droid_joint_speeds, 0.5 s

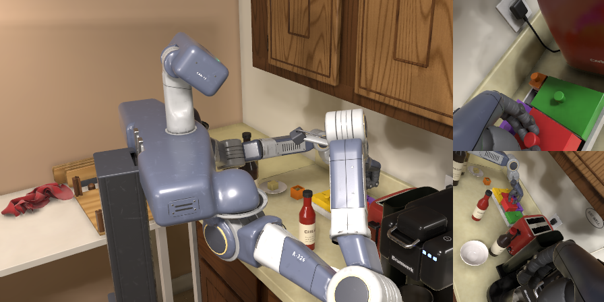R joints 64 93 -38 116 110 -98 14, 350 -179 416, 0 0 -100, 69 72 0, 22, tips 15 29 124, 24 65 125, 6 66 125, -10 40 66, -21 39 59. L joints 46 67 -70 52 69 -55 -16, 663 347 101, -1 -1 -100, -97 25 1, 10, tips 15 -34 124, 24 -60 125, 6 -60 124, -10 -43 56, -22 -42 51. Torso joints 719. Base. Camera -173 -1075 971, 25 89 -39, 96 -29 -5

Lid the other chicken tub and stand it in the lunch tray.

[0.00, 0.00, 0.00, 0.00, 0.00, 0.00, 0.00, 0.77, 0.000, 0.000, 0.000, 0.000, 0.000, 0.000, 0.000, 0.000, 0.000, 0.000, 0.000, 0.000, 0.000, 0.000, 0.000, 0.01, -0.07, -0.06, -0.02, -0.01, 0.14, -0.04, 1.00, 0.000, 0.000, 0.000, 0.000, 0.003, 0.000, 0.000, 0.000, 0.000, 0.000, 0.000, 0.000, 0.000, 0.000, 0.000, -0.001, 0.000, 0.000, 0.000]
